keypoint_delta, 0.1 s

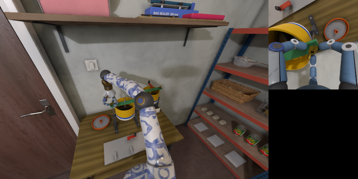R -180 493 554, 3 100 -2, -82 4 57, 33, tips 0 -26 132, 21 12 132, -21 12 132. Base. Camera 1621, 0 53 85, 100 0 0

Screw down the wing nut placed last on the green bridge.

R500499500504500497496500503t500500500i501500500m499501500 B500500500
